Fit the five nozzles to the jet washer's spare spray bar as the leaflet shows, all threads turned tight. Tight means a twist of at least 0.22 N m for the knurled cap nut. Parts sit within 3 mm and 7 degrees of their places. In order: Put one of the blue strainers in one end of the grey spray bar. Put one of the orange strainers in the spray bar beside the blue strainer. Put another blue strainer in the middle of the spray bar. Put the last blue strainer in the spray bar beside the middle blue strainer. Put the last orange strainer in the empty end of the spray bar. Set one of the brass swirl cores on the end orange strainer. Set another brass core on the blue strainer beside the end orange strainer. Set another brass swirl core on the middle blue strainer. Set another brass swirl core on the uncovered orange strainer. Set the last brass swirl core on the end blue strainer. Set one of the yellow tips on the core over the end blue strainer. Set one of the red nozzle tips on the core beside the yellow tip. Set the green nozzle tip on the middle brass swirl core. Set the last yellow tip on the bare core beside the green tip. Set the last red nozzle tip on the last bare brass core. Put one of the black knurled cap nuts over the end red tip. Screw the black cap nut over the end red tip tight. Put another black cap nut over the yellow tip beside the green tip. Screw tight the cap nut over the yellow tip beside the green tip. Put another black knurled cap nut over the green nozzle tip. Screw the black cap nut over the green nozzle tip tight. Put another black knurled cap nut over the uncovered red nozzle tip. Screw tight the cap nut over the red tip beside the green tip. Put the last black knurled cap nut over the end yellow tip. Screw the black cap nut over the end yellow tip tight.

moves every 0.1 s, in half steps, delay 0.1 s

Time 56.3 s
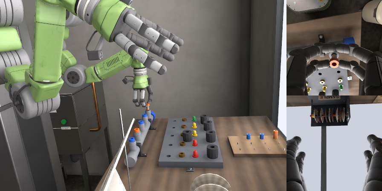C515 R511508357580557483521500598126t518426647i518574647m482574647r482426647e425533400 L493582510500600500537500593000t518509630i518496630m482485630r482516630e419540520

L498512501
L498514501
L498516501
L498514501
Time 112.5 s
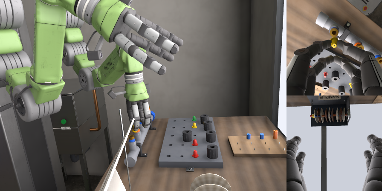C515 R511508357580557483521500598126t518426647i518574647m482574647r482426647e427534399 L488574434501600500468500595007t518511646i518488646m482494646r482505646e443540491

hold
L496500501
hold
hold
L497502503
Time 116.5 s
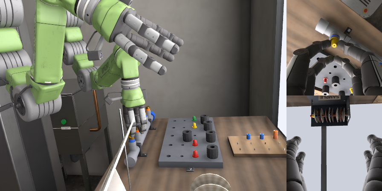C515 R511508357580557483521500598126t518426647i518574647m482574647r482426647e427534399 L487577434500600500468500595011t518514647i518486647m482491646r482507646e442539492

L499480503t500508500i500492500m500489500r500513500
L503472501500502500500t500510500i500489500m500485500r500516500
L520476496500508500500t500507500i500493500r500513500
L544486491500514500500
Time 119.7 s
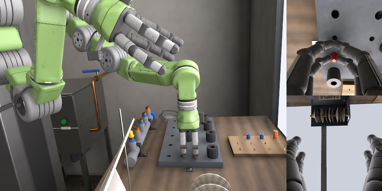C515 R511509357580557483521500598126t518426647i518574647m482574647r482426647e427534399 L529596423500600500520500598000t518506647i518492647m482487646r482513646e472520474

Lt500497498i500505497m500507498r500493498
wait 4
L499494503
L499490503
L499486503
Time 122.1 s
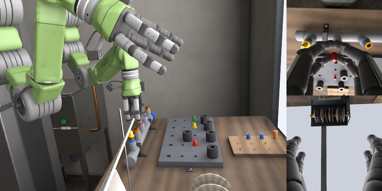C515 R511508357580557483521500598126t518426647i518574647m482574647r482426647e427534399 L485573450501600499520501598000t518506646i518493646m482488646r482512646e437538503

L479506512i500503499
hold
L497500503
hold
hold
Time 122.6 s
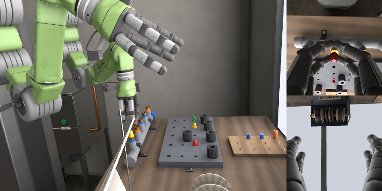C515 R511509357580557483521500598126t518426647i518574647m482574647r482426647e427534399 L481574452500600500520500598000t518506646i518492646m482488646r482512646e433539506

L499502503
L501506504
L501506504
L499506503e501500502
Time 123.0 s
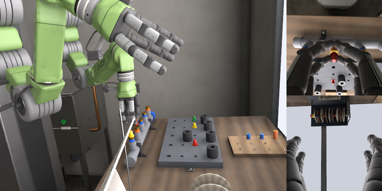C515 R511508357580557483521500598126t518426647i518574647m482574647r482426647e427534399 L482575453500600500520500598000t518506646i518493646m482488646r482512646e433540506

L498508501e499498503
L498508501i500504498e499498503
L497508503t500497499e499500503
Re500502500 L499506503e497498503
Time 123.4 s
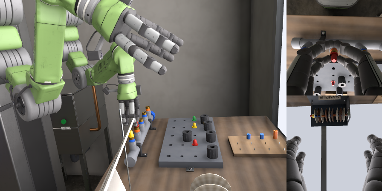C515 R511508357580557483521500598126t518426647i518574647m482574647r482426647e426534399 L482577453500600500520500598000t518506646i518493646m482488646r482512646e433539507

hold
hold
Lt500498499
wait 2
Lt500503500i500498500m500502499r500498499
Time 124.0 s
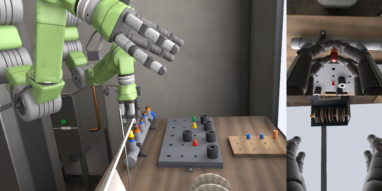C515 R511509357580557483521500598126t518426647i518574647m482574647r482426647e426534399 L482578453500600500520500598000t518506646i518493646m482488646r482512646e432539507

Lt500513501i500489501m500494500r500506500
Lt500517500i500483501m500489500r500511500
Lt500515500m500489500r500511500
L499494503
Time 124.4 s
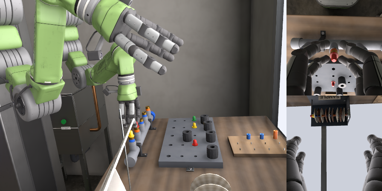C515 R511508357580557483521500598126t518426647i518574647m482574647r482426647e426534399 L482578453500600500520500598023t518520647i518481647m482481646r482519646e432539507

L499490503t500502500i500497500
L496480501
L500472504
L515474516
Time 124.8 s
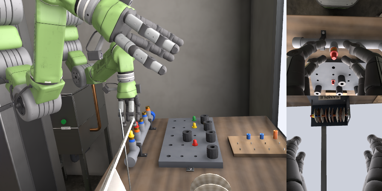C515 R511508357580557483521500598126t518426647i518574647m482574647r482426647e427534399 L482574453500600500520500598033t518524646i518476647m482476646r482524646e433537507

L534482527
L553488542
L566492554
L579496564
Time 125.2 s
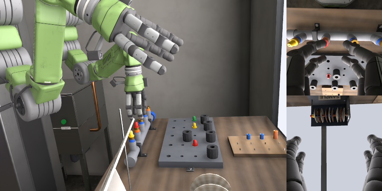C515 R511508357580557483521500598126t518426647i518574647m482574647r482426647e427534399 L492571461499600499520501598032t518524646i518476647m482476646r482524646e436534507

L588500571
L591504574
L591506574
L593508573
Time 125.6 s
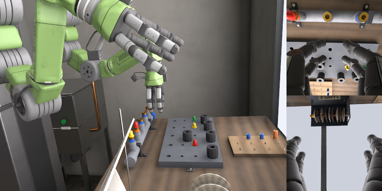C515 R511508357580557483521500598126t518426647i518574647m482574647r482426647e427534399 L512572475499600499520501598032t518524646i518476647m482476646r482524646e446533508

L592512571
L590520570
L587524569
L579530564
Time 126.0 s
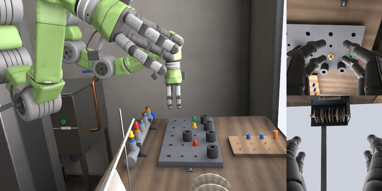C515 R511508357580557483521500598126t518426647i518574647m482574647r482426647e426534399 L531576490499600499520501598032t518524646i518476647m482476646r482524646e459531510

L569536555
L550540540
L534538526
L516532513
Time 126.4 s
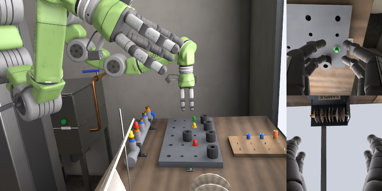C515 R511508358580557483521500598126t518426647i518574647m482574647r482426647e426534399 L543584499499600499520501598032t518524646i518476647m482476646r482524646e468531512

L504520505
L499510503501500497500
hold
hold
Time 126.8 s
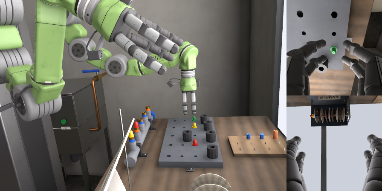C515 R511508357580557483521500598126t518426647i518574647m482574647r482426647e426534399 L544587500500600500520500598032t518524646i518476647m482476646r482524646e468532512

hold
Re508506493 L497510499t500495500i500506499m500505500r500496500e502516499
L497522499e500518500
L497528499t500495500i500505500m500505500r500496500
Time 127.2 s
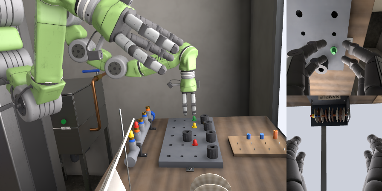C515 R511509358580557483521500598126t518426647i518574647m482574647r482426647e427534399 L544589500500600500520500598027t518521646i518478646m482478646r482523646e468533512

L500526500t500495500i500504500m500505500r500496500
L498526501t500495500i500504500m500505500r500496500
L498518501t500495500i500505500m500505500r500496500
L496510501t500495500i500504500m500505500r500496500
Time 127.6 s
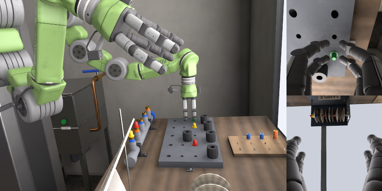C515 R511508357580557483521500598126t518426647i518574647m482574647r482426647e427535399 L544595500500600500520500598015t518515646i518484646m482484646r482518646e468535512

L498504501t500495500i500504500m500505500r500496500
L498502501t500495500i500505500m500505500r500496500
Lt500495500m500505500r500496500
Lt500495500i500505500m500500499r500501500
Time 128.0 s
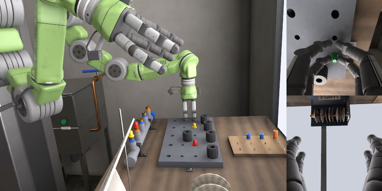C515 R511508357580557483521500598126t518426647i518574647m482574647r482426647e427535399 L544596500500600500520500598002t518508646i518490646m482489647r482514647e468536512

Lt500496500i500505500m500499500r500501500
Li500505500
Lt500498499i500503499m500504499r500496499
Lt500496498i500505497m500507498r500493498
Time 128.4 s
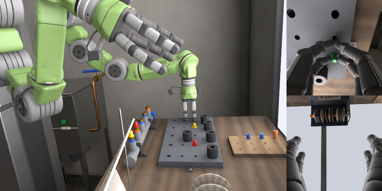C515 R511508357580557483521500598126t518426647i518574647m482574647r482426647e427535399 L544596500500600500520500598000t519506647i518492647m482488647r482515647e468536512

Li500505497m500507498
hold
hold
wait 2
L499496503
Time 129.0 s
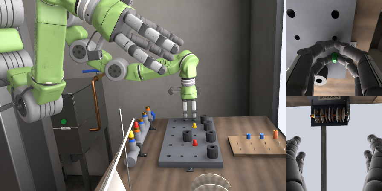C515 R511508357580557483521500598126t518426647i518574647m482574647r482426647e427535399 L544596500500600500520500598000t518505646i518492646m482489647r482514647e468536512

L499492503
L498488501
L498482501
L498472501
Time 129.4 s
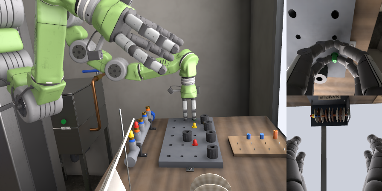C515 R511508357580557483521500598126t518426647i518574647m482574647r482426647e427535399 L544594500500600500520500598000t518505646i518492646m482489647r482514647e468535512

L496464501i500504498
L488456496t500497498
L475450491
L453448478
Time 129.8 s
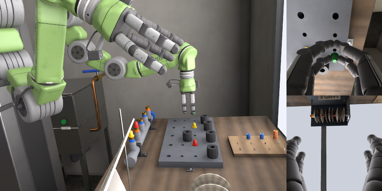C515 R511508358580557483521500598126t518426647i518574647m482574647r482426647e427535399 L542586499500600500520500598000t518505646i518492646m482489647r482514647e467534512

L429452468
L410462458t500498499
L400470453
L397478450
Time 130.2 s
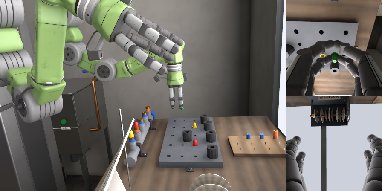C515 R511508357580557483521500598126t518426647i518574647m482574647r482426647e427535399 L524576490501600500520500598000t518505646i518492646m482489647r482514647e452536511

L397484450
L395488451
L395492451
L403496454
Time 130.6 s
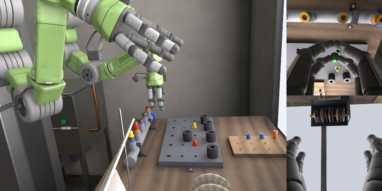C515 R511508357580557483521500598126t518426647i518574647m482574647r482426647e427535399 L503573480501600500520500598000t518505646i518492646m482489647r482514647e437537512

L414500461
L430504469
L446504476
L464504486
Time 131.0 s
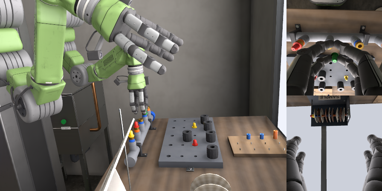C515 R511508357580557483521500598126t518426647i518574647m482574647r482426647e427535399 L488574473501600500520500598000t518505646i518492646m482489647r482514647e428538514

L480504493
hold
L496502500
hold
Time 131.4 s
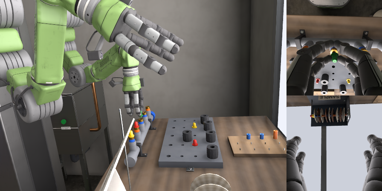C515 R511508357580557483521500598126t518426647i518574647m482574647r482426647e427535399 L485574472500600500520500598000t518505646i518492646m482489647r482514647e427539515

hold
L498502501
L499504498
L499506498
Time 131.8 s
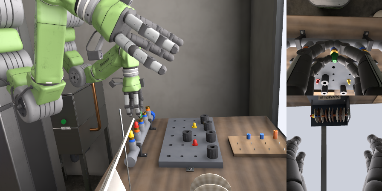C515 R511508357580557483521500598126t518426647i518574647m482574647r482426647e427535399 L485575471500600500520500598000t518505646i518492646m482489647r482514647e427539515

L498506501i500503499e498500501
L499506503e497498503
L499508503e499498503
L497508503e499500503
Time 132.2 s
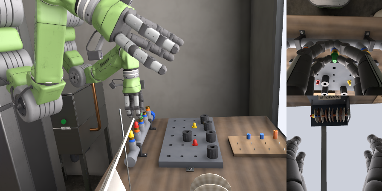C515 R511508357580557483521500598126t518426647i518574647m482574647r482426647e427534399 L485577471500600500520500598000t518505646i518492646m482489647r482514647e427539515

L497506503e497498503
Le498498501
hold
L500500500
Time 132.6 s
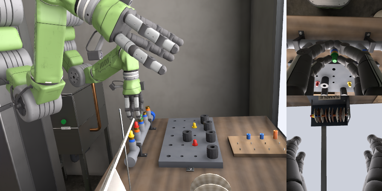C515 R511509357580557483521500598126t518426647i518574647m482574647r482426647e427534399 L485578471500600500520500598000t518505646i518492646m482489647r482514647e427539515

hold
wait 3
L499498503500498500500t500500499i500502499m500504498r500496498
Lt500508500i500494500m500497499r500502499
Lt500517501i500485501m500489500r500508500
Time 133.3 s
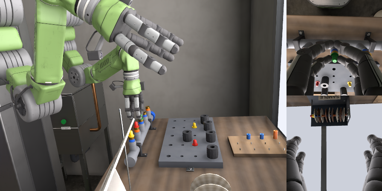C515 R511508357580557483521500598126t518426647i518574647m482574647r482426647e427534399 L485577471500600500519500598000t518506646i518492646m482489647r482514646e427539515

Lt500518501i500483501m500487500r500510500
L498496501
L498490501t500504500
L496480501i500498500
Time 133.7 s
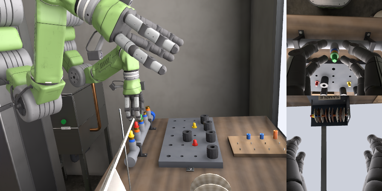C515 R511508357580557483521500598126t518426647i518574647m482574647r482426647e427534399 L485577471500600500519500598033t518525647i518476647m482477647r482523646e427538515

L501472502i500500499
L522474506
L543480511
L568488514
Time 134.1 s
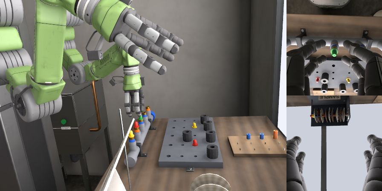C515 R511508357580557483521500598126t518426647i518574647m482574647r482426647e427534399 L487573471500600500519500598033t518525647i518476646m482476647r482524646e428536514

L590494516
L606502519
L616506521
L619514524
